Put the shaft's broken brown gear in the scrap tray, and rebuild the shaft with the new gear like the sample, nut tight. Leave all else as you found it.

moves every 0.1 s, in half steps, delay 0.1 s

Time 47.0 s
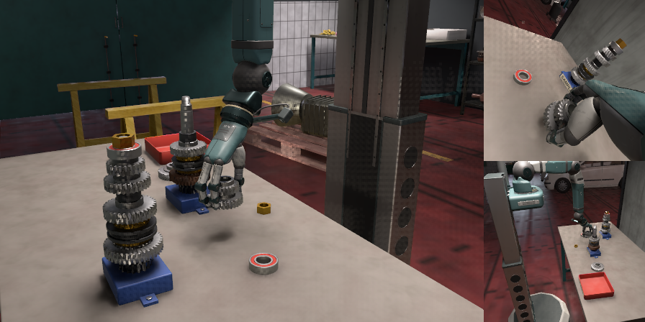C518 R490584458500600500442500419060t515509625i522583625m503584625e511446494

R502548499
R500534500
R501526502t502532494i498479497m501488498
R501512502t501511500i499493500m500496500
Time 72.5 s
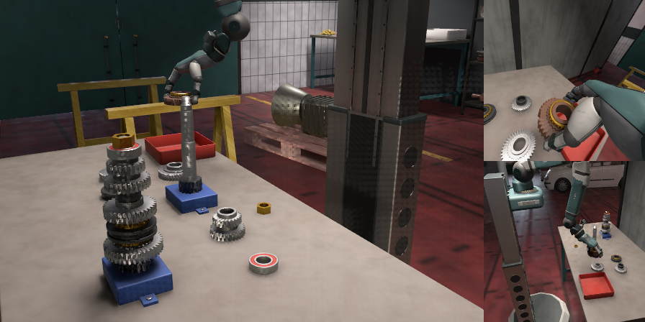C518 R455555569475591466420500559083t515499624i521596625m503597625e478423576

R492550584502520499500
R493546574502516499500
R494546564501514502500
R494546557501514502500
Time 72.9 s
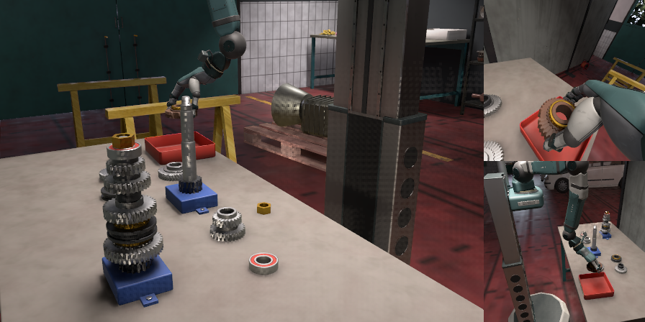C518 R452567586471591470429500571083t515499624i521596625m503597625e479435588

R498540543500510500500
R499532526
R503514512
R503498505
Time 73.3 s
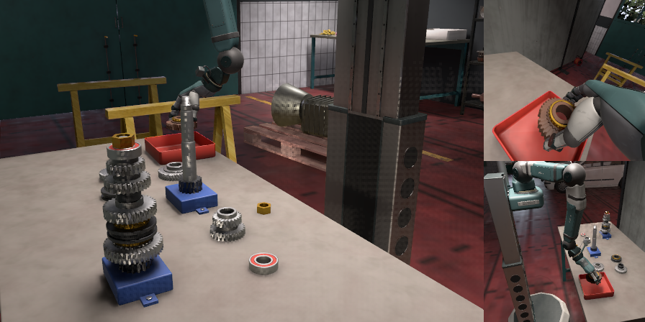C518 R451577593469591472433500575083t515499624i521596625m503597625e480443592

hold
R503492501500500500500
hold
hold
R497508495500498500500
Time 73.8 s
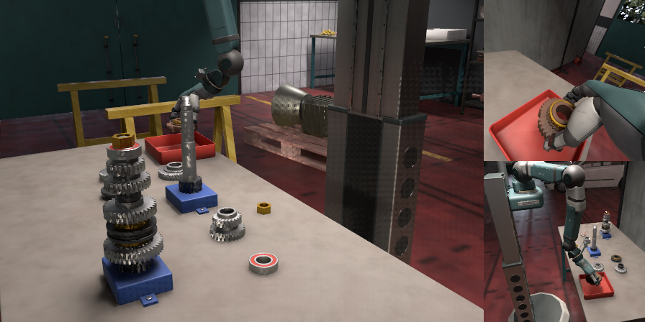C518 R451577594469591472433500575083t515499624i521596625m503597625e480443592

R493526488500496500500
R492540486
R492546491501498502500
R497542495501498502500
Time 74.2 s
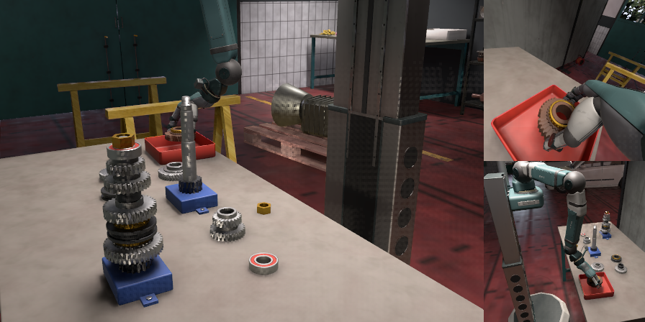C518 R449587591470591471432500573083t515499624i521596625m503597625e480452590

R501532497
R503524501
R503522501t503534498i498478501m502487500
R501510502t501512501i499493501m501496500
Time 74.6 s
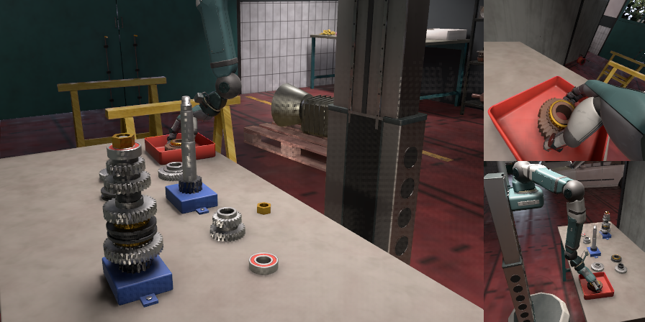C518 R449594591469591472431499573083t515499624i521596626m504597624e481460589

R502502499t500499500i500501500m499501501
R501500497t500497500i500503500m499503501
R500498496t500496500i500505500m499506501
Rt501490498i500509498m499510500
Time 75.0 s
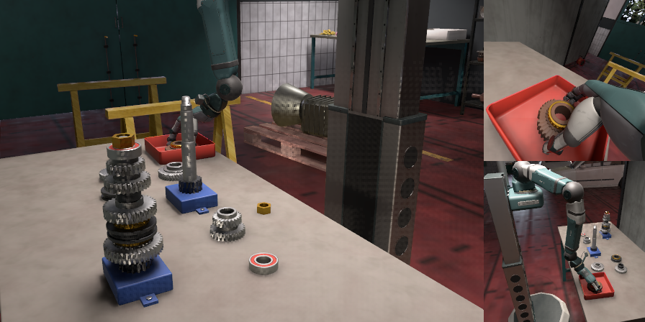C518 R449594591469591472431499573091t514494624i521600625m504600625e481460589

Rt501492499i500506499m499510500
R501500497t501495499m500508499
hold
R500498500t500501501m500501500
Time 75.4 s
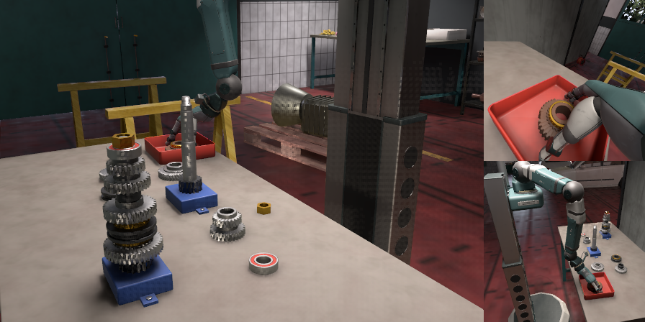C518 R449594591469591472431500573096t515487623i521605625m504610625e481460589

R499488498501498497500m500497500
R499478498504494495500
R499482498509488492500m500497500
R497492499512482488500
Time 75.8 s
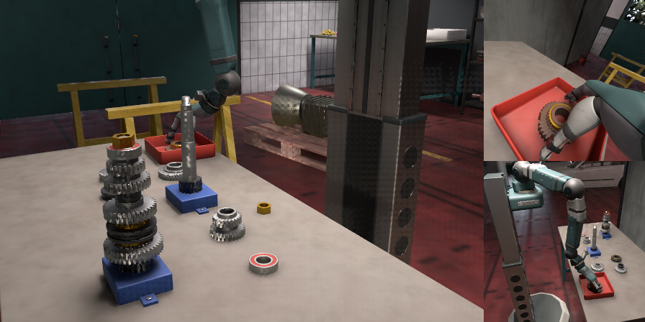C518 R449591591474593473428499569096t515487623i521604625m504607625e480455589

R498496497515478486500
R496496498517474485500t500509502i501495501m500493501
R496498498520472486500t500515502i501488501m500487501
R496498498519470489500t500514501m500487500
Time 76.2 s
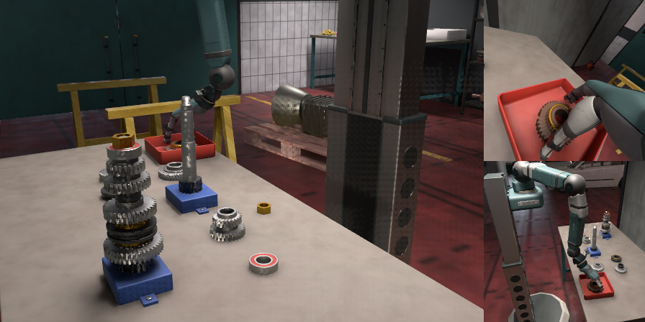C518 R449591591488598482416500554090t515494624i521598627m504601626e479452588

R498498497517472490500i500493499m500489500
R498500497515474491500i500500499m500496500
R498500497515478494500i500498500m500497500
R501500497511482496500t500496499i500501500m500499500
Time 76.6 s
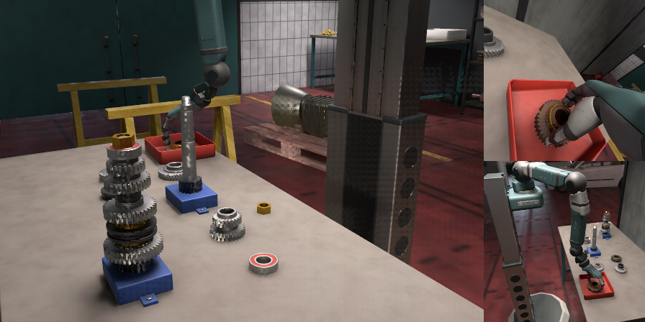C518 R449590591497600493407500537072t515504625i521592626m504591625e479450587

R501500497511484496500t500500501i500494500m500496500
R499500498510484497500t500508501i500491500m500495500
R497500499506490499500t501513500i499489499m500494499
Rt500497499i500503500m500502500
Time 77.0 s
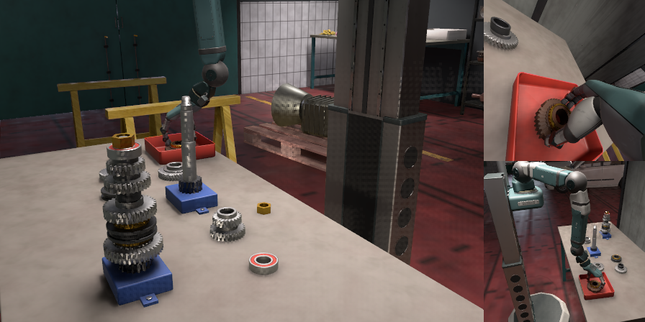C518 R449591591500600500404500527061t515509626i521583626m504586625e479450586

Rt500495499i500507500
Rt500499499i500494500m500494500
Rt500508499m500488500
Rt500510500i500489500m500488500
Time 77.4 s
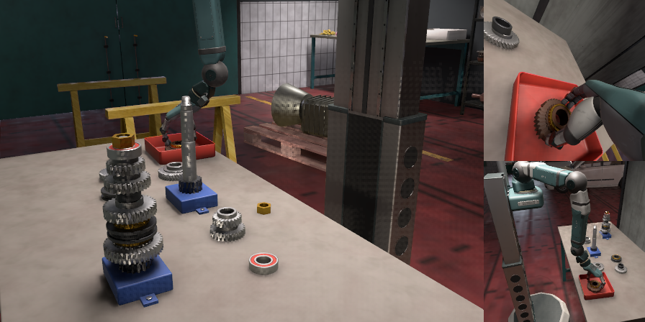C518 R449591591500600500404500527058t515508625i521581626m504582625e479450586

Rt500512500i500502500m500489500
Rt500501500i500499500m500499500
Rt500504499i500495499m500498499
Rt500510499i500490499m500496499
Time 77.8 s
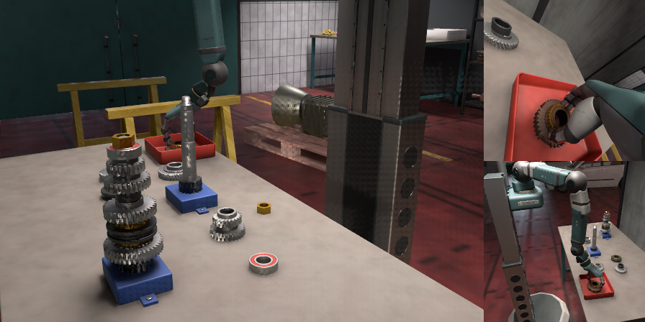C518 R449590591499600500404499527052t515512624i521579626m504579626e479450586

Rt501514499i500490499m500494499
Rt501513499m500494499
Rt501515498i499489498m500492498
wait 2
R502486499
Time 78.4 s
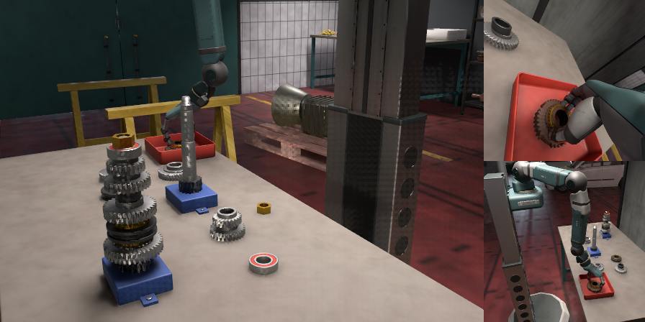C518 R449590591499600500404499527049t515514624i521578625m503579625e479450586

R503472498
R501460497
R501454490500498500500
R502450464500490500500
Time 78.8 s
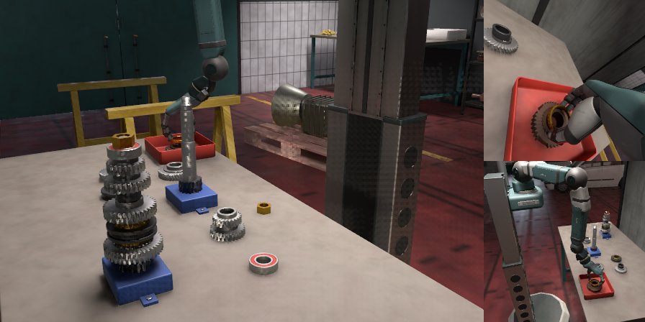C518 R449584590499600500404500527049t515513624i521577625m503578625e478442586

R504454437499484498500
R506470424499482498500
R507490426500482500500
R506500440500484500500
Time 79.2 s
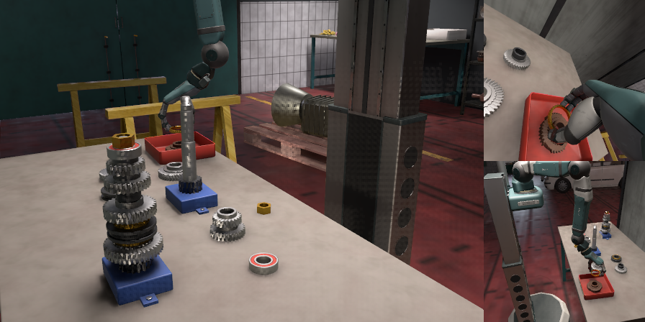C518 R450576577500600500401500515049t515513624i521577625m503578625e476435575

R505504453500488500500
R503506447500488500500
R505510434500484500500
R505514430500482500500
